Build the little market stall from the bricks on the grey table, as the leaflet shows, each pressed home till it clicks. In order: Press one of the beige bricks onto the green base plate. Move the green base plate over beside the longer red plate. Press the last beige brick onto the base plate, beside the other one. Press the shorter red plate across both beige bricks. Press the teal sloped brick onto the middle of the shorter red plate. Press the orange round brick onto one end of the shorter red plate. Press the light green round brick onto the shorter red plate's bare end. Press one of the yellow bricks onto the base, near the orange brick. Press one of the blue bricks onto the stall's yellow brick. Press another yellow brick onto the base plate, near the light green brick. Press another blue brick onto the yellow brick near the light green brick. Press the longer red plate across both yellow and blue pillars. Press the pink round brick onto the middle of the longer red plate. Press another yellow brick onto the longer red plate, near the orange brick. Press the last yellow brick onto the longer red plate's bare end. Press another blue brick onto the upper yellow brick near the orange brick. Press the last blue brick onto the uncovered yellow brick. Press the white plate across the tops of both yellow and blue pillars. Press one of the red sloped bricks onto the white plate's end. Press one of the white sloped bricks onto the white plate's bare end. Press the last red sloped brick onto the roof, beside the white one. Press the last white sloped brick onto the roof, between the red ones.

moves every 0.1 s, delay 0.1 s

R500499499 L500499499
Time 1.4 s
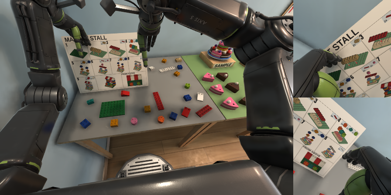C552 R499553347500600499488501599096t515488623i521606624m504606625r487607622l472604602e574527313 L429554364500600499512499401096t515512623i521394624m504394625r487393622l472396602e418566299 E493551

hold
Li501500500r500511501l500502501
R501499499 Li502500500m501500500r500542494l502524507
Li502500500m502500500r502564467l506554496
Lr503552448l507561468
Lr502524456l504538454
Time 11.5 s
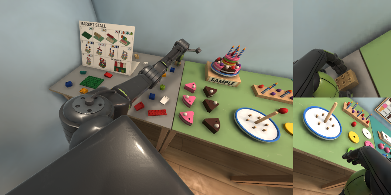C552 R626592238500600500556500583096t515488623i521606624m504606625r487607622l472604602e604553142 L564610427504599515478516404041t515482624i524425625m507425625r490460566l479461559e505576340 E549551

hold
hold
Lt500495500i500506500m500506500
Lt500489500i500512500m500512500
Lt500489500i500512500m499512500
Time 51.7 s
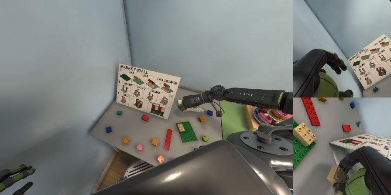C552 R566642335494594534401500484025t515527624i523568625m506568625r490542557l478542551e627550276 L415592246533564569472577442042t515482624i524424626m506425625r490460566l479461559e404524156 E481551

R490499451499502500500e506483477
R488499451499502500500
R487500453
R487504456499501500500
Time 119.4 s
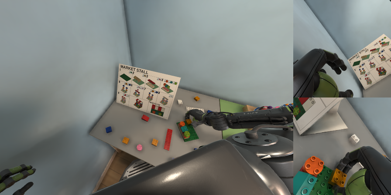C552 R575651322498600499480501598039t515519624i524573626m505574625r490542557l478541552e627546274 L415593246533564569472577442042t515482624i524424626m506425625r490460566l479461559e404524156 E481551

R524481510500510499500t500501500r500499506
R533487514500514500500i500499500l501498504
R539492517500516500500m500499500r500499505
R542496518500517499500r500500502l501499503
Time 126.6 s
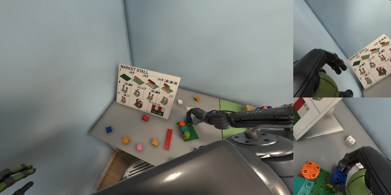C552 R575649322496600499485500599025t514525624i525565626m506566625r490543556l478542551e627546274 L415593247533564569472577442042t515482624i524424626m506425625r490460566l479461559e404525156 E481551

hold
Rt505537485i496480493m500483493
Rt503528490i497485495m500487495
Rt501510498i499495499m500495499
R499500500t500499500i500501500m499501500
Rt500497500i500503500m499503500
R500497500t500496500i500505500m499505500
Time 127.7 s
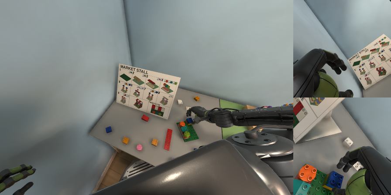C552 R575643324496600499483500599044t515517624i525576626m506576625r490540559l478540554e627542272 L415593246533564569472577442042t515482624i524424626m506425625r490460566l479461559e404524156 E481551

R517495549500493499500t500501500l500500503
R519498551500492499500t500501500r500500502l500500502
R519500544501493499500r500500502
R518501537501494499500r500500502
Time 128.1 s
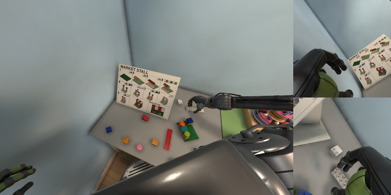C552 R583641344498600499473501596042t515518624i524575626m506575625r490540564l478540558e626544277 L415593246533564569472577442042t515482624i524424626m506425625r490460566l479461559e403524156 E481551

R518501534501495499500r500500502l501500501
R520501532501494499500
R521502530501494499500
R522504530501494499500l500499501
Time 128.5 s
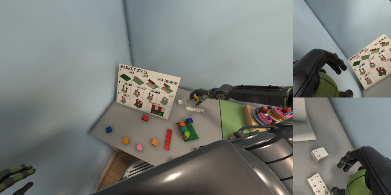C552 R592642359499600499465500594042t515518624i524575626m506575625r490540566l479540559e625551281 L415593246533564569472577442042t515482624i524424626m506425625r490460566l479461559e404524156 E481551

R526506530501492499500
R529507530501491499500
R524509522501493499500
R516511513500496499500
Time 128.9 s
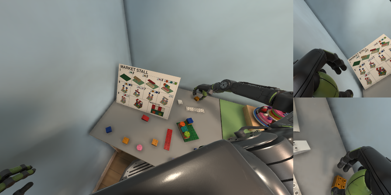C552 R603645371499600500455500590042t515518624i524575626m506575625r490540566l478539560e622566284 L415593246533564569472577442042t515482624i524424626m506425625r490460566l479461559e403524156 E481551

R507507506500498499500
hold
R500499500501500499500
hold
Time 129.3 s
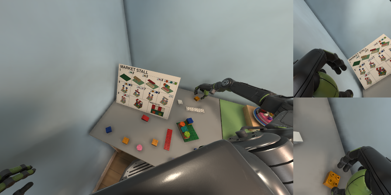C552 R606648373500600500453500588042t515518624i524575626m506575625r490540566l478539560e621569285 L415593246533564569472577442042t515482624i524424626m506425625r490460566l479461559e404524156 E481551

hold
R498507500
R498515499
R498517499
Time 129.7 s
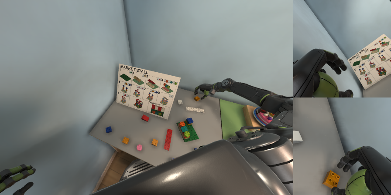C552 R606650373500600500453500588042t515518624i524575626m506575625r490540566l478539560e621571285 L415593246533564569472577442042t515482624i524424626m506425625r490460566l479461559e403524156 E481551

R499514501
R499508501
hold
hold
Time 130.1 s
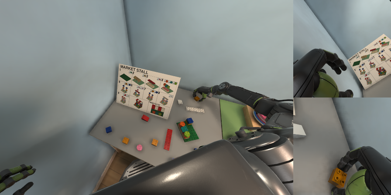C552 R606655373500600500453500588042t515518624i524575626m506575625r490540566l478539560e620574286 L415593246533564569472577442042t515482624i524424626m506425625r490460566l479461559e403524156 E481551

hold
R500500500
Rt500512500i500487500m501488500
hold
Rt500511500i500492499m500489500
Rt501506498i499495498m499497498
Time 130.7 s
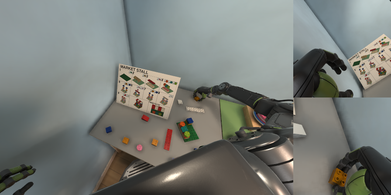C552 R606655373500600500453500588028t515524625i525567626m507567626r490540566l478539560e620574286 L415593246533564569472577442042t515482624i524424626m506425625r490460566l479461559e403524156 E481551

Rt502522493i498488496m499491495r500500498l501501498
Rt504535486i497481494m499484492r500500497
R499493500t504539483i497479493m499482492l501500497
R499482499r500500497l501500497
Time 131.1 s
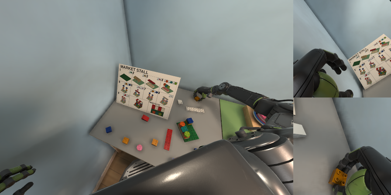C552 R606655372500600500453500588026t515526624i524566626m506567625r490540564l479540558e620574285 L415593246533564569472577442042t515482624i524424626m506425625r490460566l479461559e403524156 E481551

R496475490500501500500i497478492r500500497
R490476474500503500500m500481492l500500498
R485482460500505500500r500500497l500500498
R482488452499506500500
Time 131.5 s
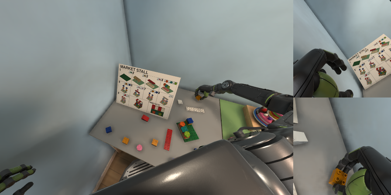C552 R604647367501600501455500589025t514526624i525566626m506567625r490540561l479539555e624562282 L415593246533564569472577442042t515482624i524424626m506425625r490460566l479461559e403524156 E481551

R482493449499506501500t505537484i495479492r500501497l500501498
R481495449499506501500
R480496450499506501500t506536485i496480493m498482492r500501498l500501498e477449521
R478498450499505501500e479466518
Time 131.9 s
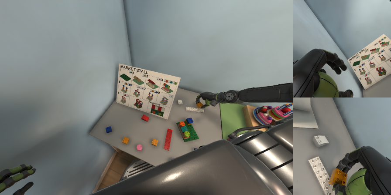C552 R596643343500600500464500593025t514526624i523566626m507567625r490541558l478540553e618528287 L415593246533564569472577442042t515482624i524424626m506425625r490460566l479461559e403524156 E481551

R481499450500506500500e485480512
R482501450500506500500r500501499l500501499
R482502451499505500500
R482503451499505500500
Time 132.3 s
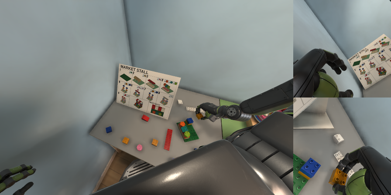C552 R587643321500600501472499596025t515526624i524566626m506567625r490541557l478541551e614523290 L415593246533564569472577442042t515482624i524424626m506425625r490460566l479461559e404524156 E481551

R483505453500505500500r499502499
R484508457500505500500
R487512469499504500500
R493517484
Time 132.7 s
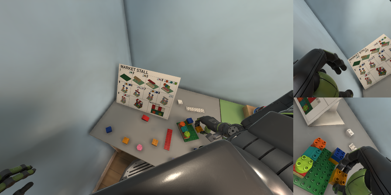C552 R580646301500600500480500598025t515526624i524566626m506567625r490543556l478542551e618532290 L415593246533564569472577442042t515482624i524424626m506425625r490460566l479461559e404524156 E481551

R497515495
R499507500
R500501501500500500500
hold
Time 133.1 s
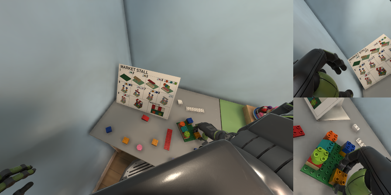C552 R579651298500600500480500598025t515526624i524566626m506567625r490543556l478542551e620538288 L415593246533564569472577442042t515482624i524424626m506425625r490460566l479461559e403525156 E481551

hold
R499503501500500501500
R499505501500500502500
R499504501500500502500
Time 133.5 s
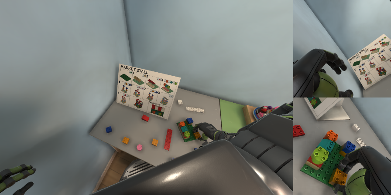C552 R579652298499600500481500598025t515526624i524566626m506567625r490543556l478542551e621539287 L415593246533564569472577442042t515482624i524424626m506425625r490460566l479461559e404525156 E481551

R500502500
hold
hold
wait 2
R499500501
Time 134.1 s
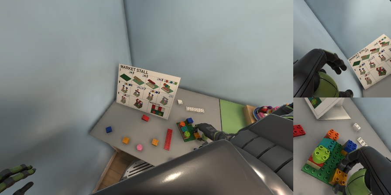C552 R579652298498600500481500598025t515526624i524566626m506567625r490543556l478542551e621540287 L415593246533564569472577442042t515482624i524424626m506425625r490460566l479461559e404525156 E481551

R499502501
R500504501
R500506500
R501508500499500500500
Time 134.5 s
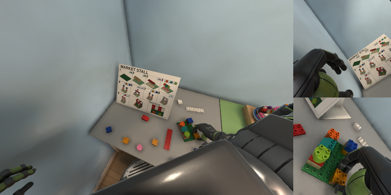C552 R579654298498600500480499598025t515526624i524566626m506566625r490543556l478542551e622541286 L415593247533564569472577442042t515482624i524424626m506425625r490460566l479461559e404525156 E481551

R501509500
R501508499t504537484i497479492m500483493
R501509499m500482492
R501508499
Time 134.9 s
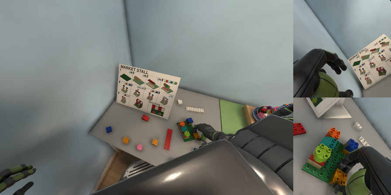C551 R579655299498600500481499598025t515525624i524565625m506566624r490543556l478542551e623542287 L415593247533564569472577442042t515482624i524424626m506425625r490460566l479461559e404525157 E481551

R501505499
R500501500
R500501500
R500501500500500500500
hold
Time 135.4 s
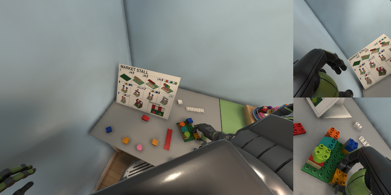C552 R579654298498600499481500598025t515525624i525565625m507566624r490543556l478542551e622542286 L415593247533564569472577442042t515482624i524424626m506425625r490460566l479461559e404525156 E481551

hold
Rt503530490i497484495m499486495
R500500500t501511498i499495499m500495499
R500499500t500499500i500501500m500501500
R500497500t500497500i500503500m500503500
R500487499t500496500i500505500m500505500
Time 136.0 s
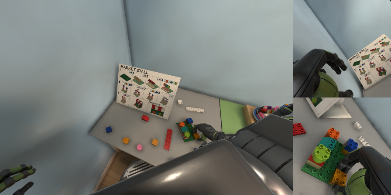C552 R579654298498600500481500598029t515523624i525567626m507568625r490543556l478542551e622541286 L415593246533564569472577442042t515482624i524424626m506425625r490460566l479461559e404525156 E481551

R499477498500498500500t500492500i500509500m500510500r500498504l501498504
R498480496500488500500t500495500i499507500m500507500r500499503l500499503
R498488494500477500500m500503500r500498507l501498506
R498493493500471500500t500501500r500499504l500500503
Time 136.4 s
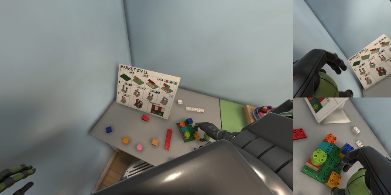C552 R579647297498600499469500595044t514517624i524575626m507576625r490542559l478540554e617531290 L415593246533564569472577442042t515482624i524424626m506425625r490460566l479461559e404525156 E481551

R498495494501469500500r500500504l500500503
R498497493500468500500i500499500r500500502l500500502
R498498492500468500500r500500502e490491509
R498498492500469500500r500500502e489493511
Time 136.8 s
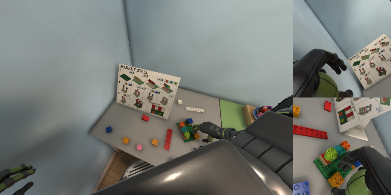C552 R578645293499600499429500570042t515518624i524575626m507575625r490541564l478540558e613525293 L415593246533564569472577442042t515482624i524424626m506425625r490460566l479461559e404525156 E481551

R497498491500469500500r500500502l501500501e489495512
R497498491500468500500r500499501e488496514
R498499492501468500500r500499501e486497517
R498499492500469500500e483499519
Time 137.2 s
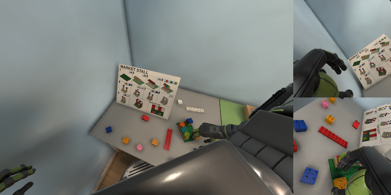C552 R577644289500600499404500529042t515518624i524575626m507575625r490541566l479539559e608523299 L415593246533564569472577442042t515482624i524424626m506425625r490460566l479461559e403525156 E481551

R497499491500469501500e480500521
R497499491500468501500
R498500491500468500500
R498500491500469500500e483500515
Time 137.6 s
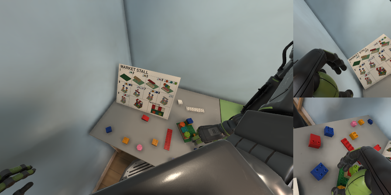C552 R577644285500600499402500481042t515518624i524575626m507575625r490540566l479539559e599523308 L415593246533564569472577442042t515482624i524424626m506425625r490460566l479461559e404524156 E481551

R498500491500469501500e489500509
R498500491500468501500e490500508
R498501491500468500500e487501510
R498501491500469500500e484502512
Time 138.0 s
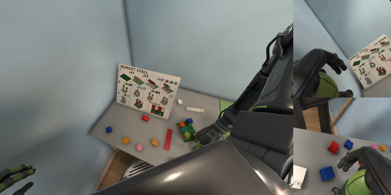C552 R576644282500600499418500443042t515518624i524575626m507575625r490540566l479539559e595523311 L415593246533564569472577442042t515482624i524424626m506425625r490460566l479461559e404524156 E481551

R498501491500469500500e482503513
R499501493500468500500e477503515
R500502494500469500500e474505516
R499505494500477500500e479509514
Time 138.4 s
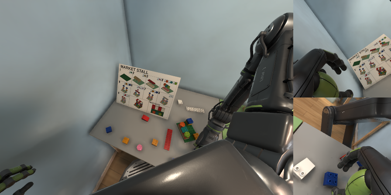C552 R575645278500600500459500409042t515518624i524575626m507575625r490540566l479539559e584525318 L415593246533564569472577442042t515482624i524424626m506425625r490460566l479461559e404524156 E481551

R498507494500485500500e487511511
R500505496500493501500e494508506
Re498502502
R501500500500500500500
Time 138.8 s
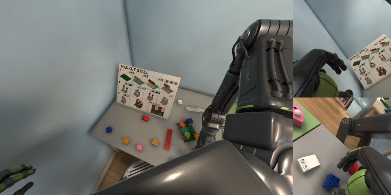C552 R575648275500600500477500403042t515518624i524575626m507575625r490540566l479539559e581529321 L415593246533564569472577442042t515482624i524424626m506425625r490460566l479461559e404525156 E481551

hold
R500500501
R500507504e503507501
R499514505500499500500e507514501
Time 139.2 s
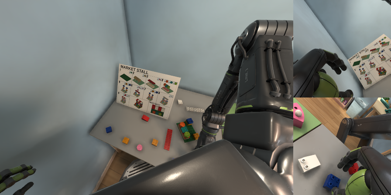C552 R575648276500600500477500403042t515518624i524575626m507575625r490540566l479539559e581530322 L415593246533564569472577442042t515482624i524424626m506425625r490460566l479461559e404525156 E481551

R499515503e518516496
R500513501e534515487
R501510501e534512485
R501505502e516507492
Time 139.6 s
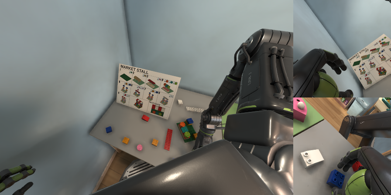C552 R574655276500600500478500402042t515518624i524575626m507575625r490540566l479539559e592536318 L415593246533564569472577442042t515482624i524424626m506425625r490460566l479461559e404524156 E481551

R500501501e504502498
hold
hold
Rt500512500i500487500m500488500
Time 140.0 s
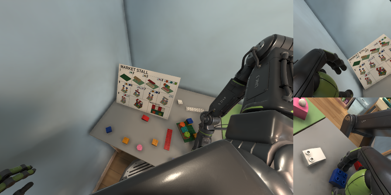C552 R574656277500600500478500402042t515518624i524575626m507575625r490540566l479539559e593537317 L415593246533564569472577442042t515482624i524424626m506425625r490460566l479461559e404525156 E481551

hold
Rt500512500i500493500m499489500
Rt501507499i499495499m499498499
Rt503522493i498488496m499492496r500500498l500500498
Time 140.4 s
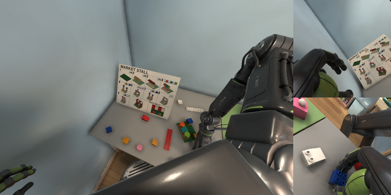C552 R575656277500600500478500402028t514524625i524567626m507567626r490540566l479539559e593536317 L415593246533564569472577442042t515482624i524424626m506425625r490460566l479461559e404525156 E481551

Rt504535485i497481493m499485492r500500497
R500494501t505539483i497479492m499482492l501500497
R500484501t505539483i497477492m499481492r500500497
R501477504500498500500r500500497l501501498
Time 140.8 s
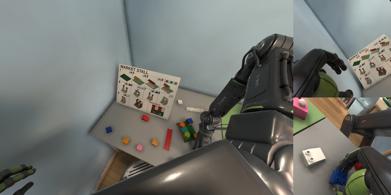C552 R575654277500600500478500402025t514526624i523566626m506567625r490540563l479540557e593533316 L415593246533564569472577442042t515482624i524424626m506425625r490460566l479461559e404525156 E481551

R503475511500493500500l500500498
R504478518500489500500r500500497l500500498e500477490
R505483523500485499500e506485489
R506488526500484499500t504537485i498478492m500482493r500501497l500501498e504492493
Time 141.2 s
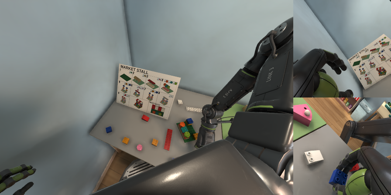C552 R576644282500600500490500401025t514526624i523566626m505567625r490540560l479540554e594523312 L415593246533564569472577442042t515482624i524424626m506425625r490460566l479461559e404524156 E481551

R506492528500483500500e499495499
R506496527499484500500t504536485i497479492m500483493r500501498l500501498e499501501
R505501524500485500500t504535486i496480493r500501498e498506504
R504508517500489500500t504533487i497481493m499484493l500501499e496510507
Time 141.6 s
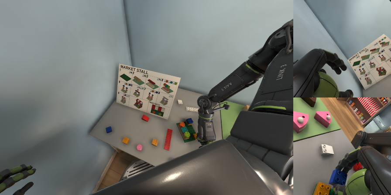C552 R578641293500600500512500401025t514526624i525566626m506567625r490541558l478541552e594523311 L415593246533564569472577442042t515482624i524424626m506425625r490460566l479461559e404524156 E481551

R502513509r500501499l500501499e495513509
R501513504t504532488r500502499e497512507
R500506502501499500500e499505503
R500501500
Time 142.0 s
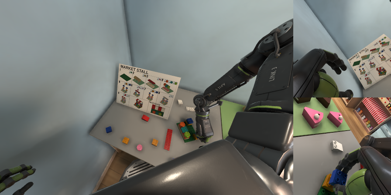C552 R579646297500600500522500402025t514526624i525565626m506567625r490543556l478542551e593528315 L415593246533564569472577442042t515482624i524424626m506425625r490460566l479461559e404524156 E481551

R500499500500500500500
hold
hold
R499501501500504500500t505533488
